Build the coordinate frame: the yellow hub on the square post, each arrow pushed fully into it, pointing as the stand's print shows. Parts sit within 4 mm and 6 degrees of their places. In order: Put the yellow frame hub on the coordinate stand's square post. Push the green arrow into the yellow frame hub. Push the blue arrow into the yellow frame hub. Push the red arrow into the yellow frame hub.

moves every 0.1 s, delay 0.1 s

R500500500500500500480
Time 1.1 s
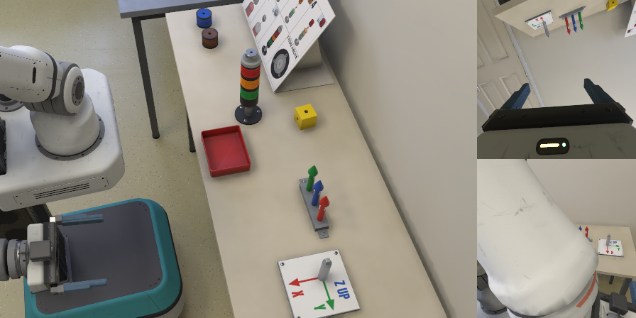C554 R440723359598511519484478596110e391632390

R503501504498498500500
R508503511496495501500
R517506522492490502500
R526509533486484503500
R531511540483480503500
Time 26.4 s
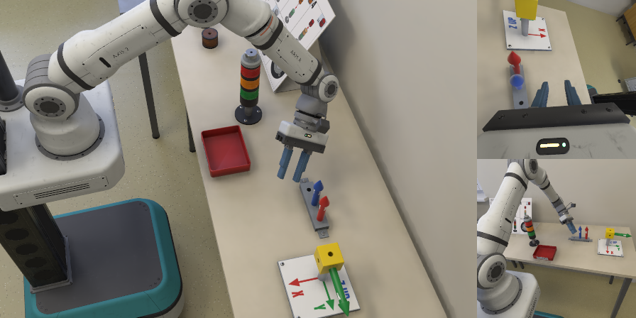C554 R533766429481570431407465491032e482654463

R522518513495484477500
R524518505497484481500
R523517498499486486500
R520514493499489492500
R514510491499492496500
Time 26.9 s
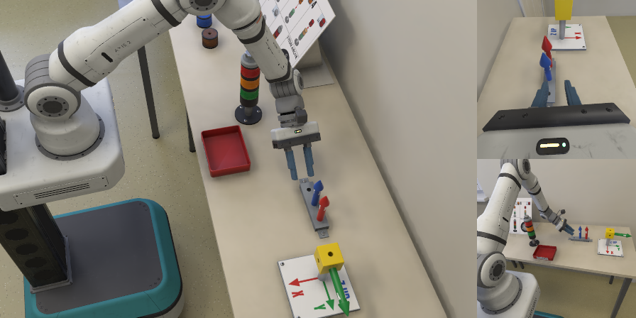C554 R545775433524564427406498466032e484657467

R508506493
R504503496500498499500
R502501498
R500500499
hold
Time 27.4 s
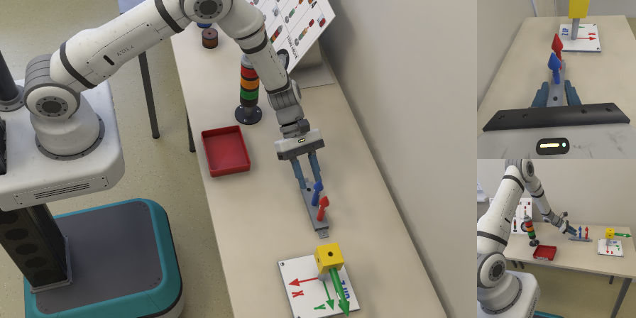C554 R548778430530563429408500461032e485658465

hold
R503502491
R507505483
R509508478
R509508478
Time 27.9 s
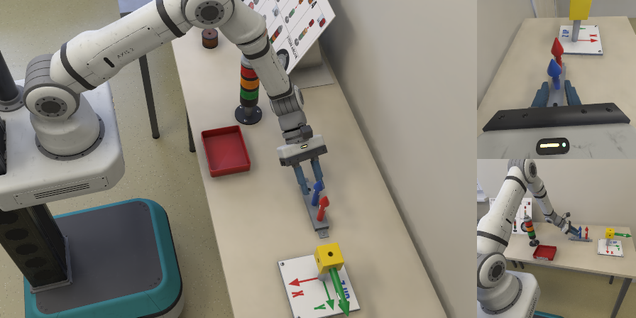C554 R550779425530563429408500461032e486660463

R508506482
R505505488
R502502494
hold
hold
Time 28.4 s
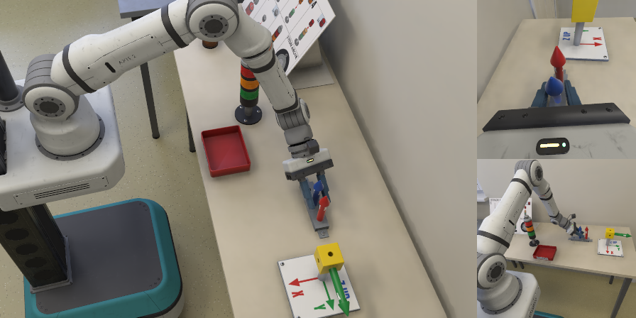C554 R553782418530563429408500461032e488663458

R500500501500500500468
hold
R500500500
hold
hold
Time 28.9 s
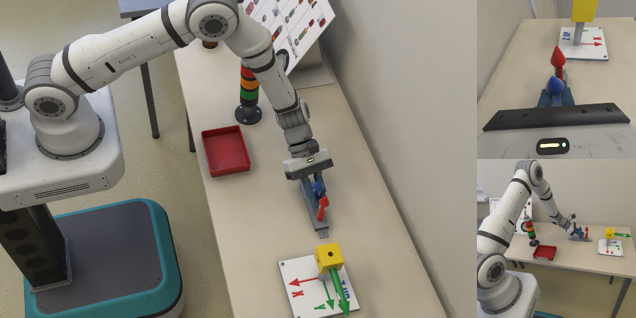C554 R553782418530563429408500461016e488663458

hold
R500498500
R500492500
R500485500
R500482500
R500484500
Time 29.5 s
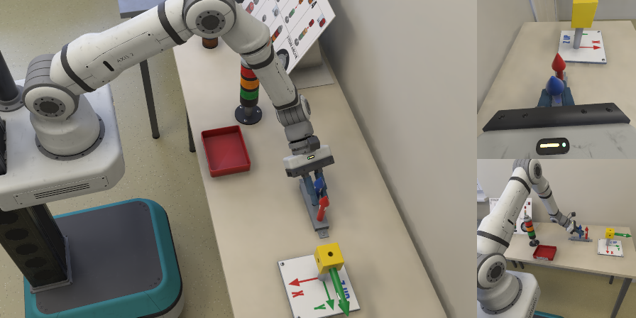C554 R553778418530563429408500461016e487661458

R500491500
R499497500
hold
hold
R498493503501499500500
R494485506502496501500
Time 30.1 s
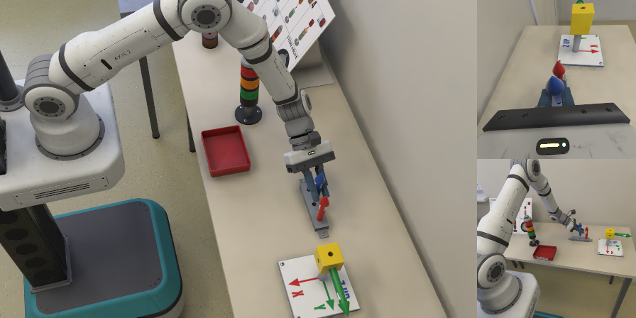C554 R553774419530563429408500461016e484656458

R487472505503494502500
R483463500503493503500
R484461483503496503500
R488466466502499502500
R496473455
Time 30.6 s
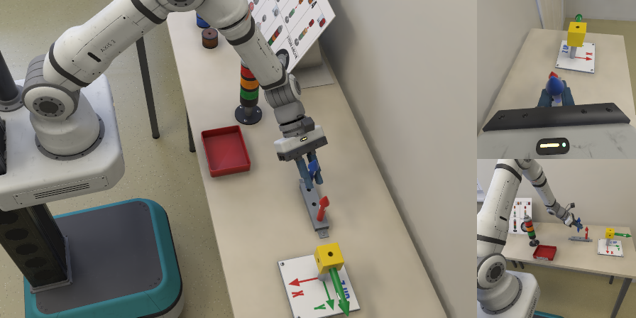C554 R546757416534568435412499452016e471639452

R503479451501501500500
R508483449500501499500
R511486449499501498500
R511489455498501498500
R510492461498501498500
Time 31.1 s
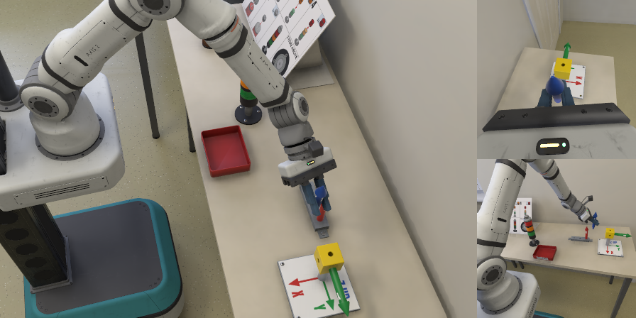C554 R548748391534568435412500453016e467637440

R509494467497501498500
R507495472497501499500
R506498477498501499500
R505501481498501499500
R503502488
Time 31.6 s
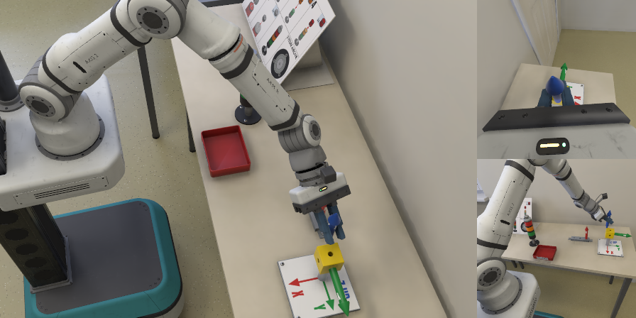C554 R553746373534565432411500455016e470641432

R502502495
R500502498
hold
hold
hold
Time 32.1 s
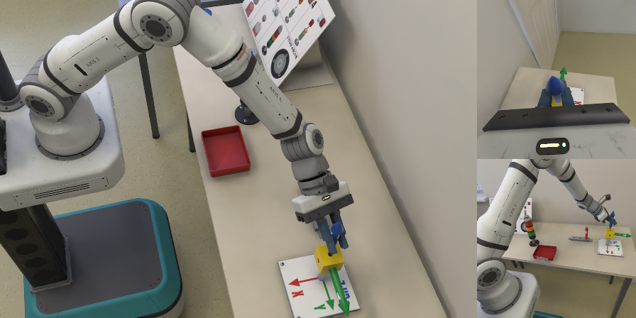C554 R554747370534564431410500456016e470642431

R501503498501500500500
R502507497502500500500
R502509497
R501508499
R500509501
R499510501
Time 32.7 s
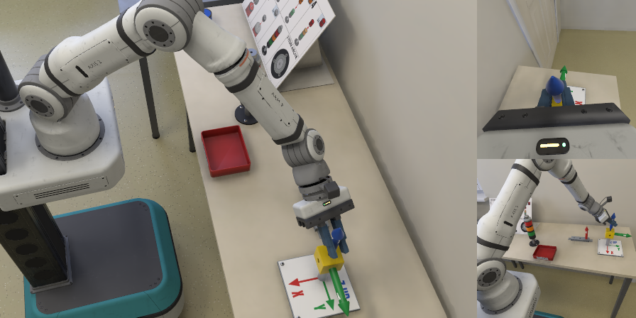C554 R554750369534565432410500456016e472644430

R500509500
R500507500
R500504500
hold
R500502500
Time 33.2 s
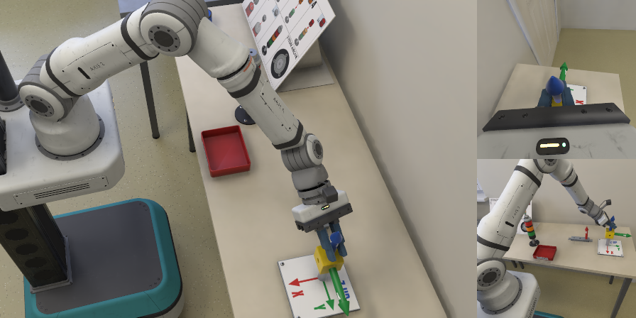C554 R554754370534565432410500456016e474646429

hold
R500502500500500500516
hold
hold
hold
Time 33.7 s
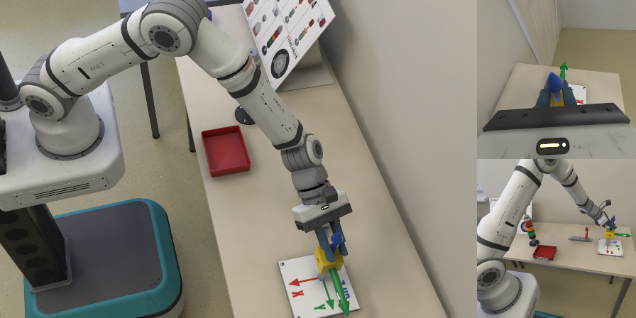C554 R554755370534565432410500455026e474646429

R499499501
R496499506
R493499514
R488500523
R485501532501499501500
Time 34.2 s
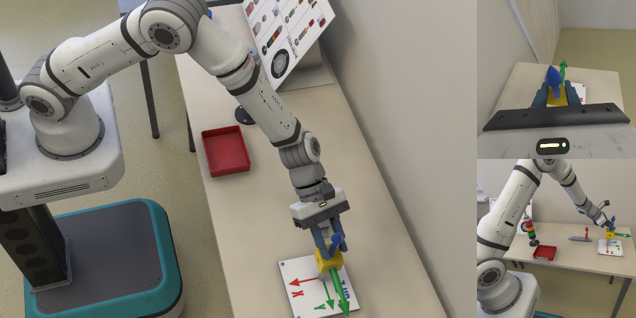C554 R553754373534565432410500455032e473645431

R483503541502498502500
R481505548503497502500
R481507552503496502500
R482509553502496501500
R486513552502496501500
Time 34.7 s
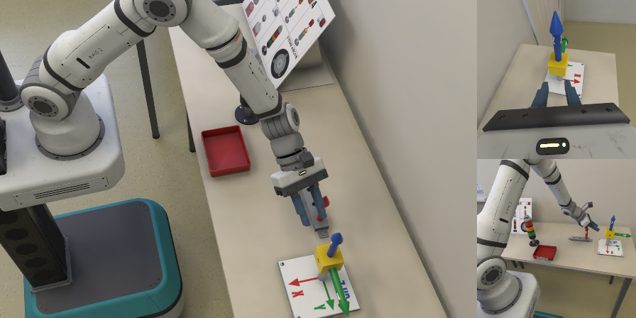C554 R543757399536569437413500451032e469638445

R492517549501495502500
R502523540500496501500
R511527528500497500500
R516527514
R517524504500500499500
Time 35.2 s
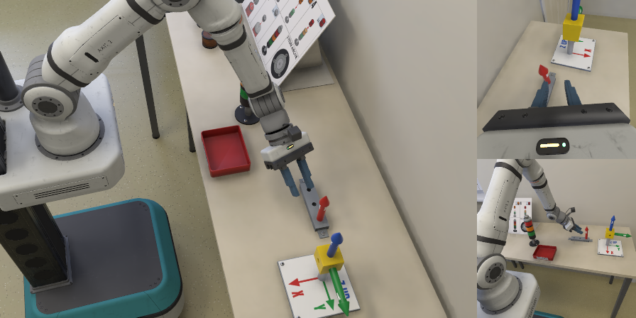C554 R543768420539569440417499445032e477646454

R516519499
R513515496499500499500
R508510495
R504506497
hold
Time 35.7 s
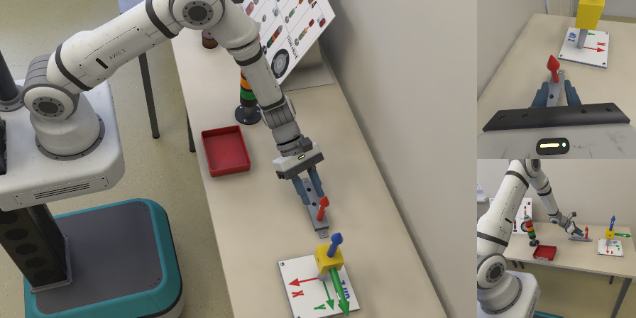C554 R550777418540568439416500445032e483654454

R500500499
hold
hold
R504504493
R509508486
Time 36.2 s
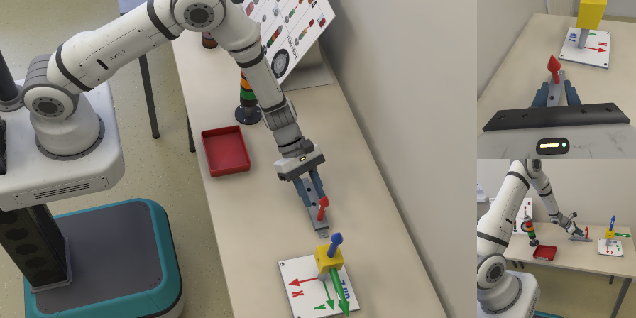C554 R550777418540568439416500445032e483654453

R513510481
R513509481
R510507484
R507504490
R503502495
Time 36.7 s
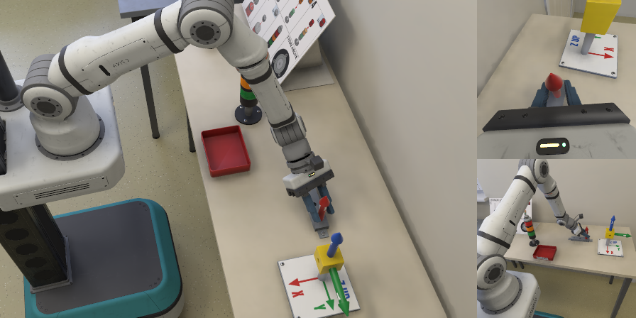C554 R556782409540568439416500445032e487659448

hold
hold
R500499500500500500468
hold
hold
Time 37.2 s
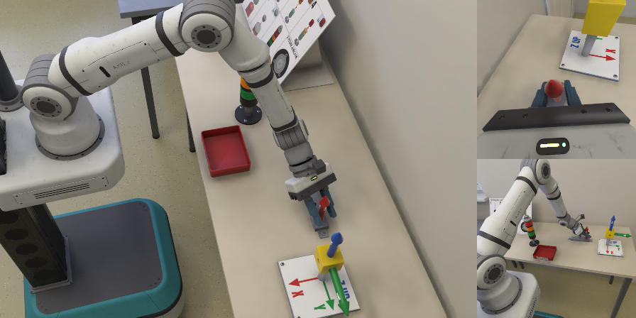C554 R556783408540568439416500445025e487660447

hold
hold
hold
R500499501
R500492501
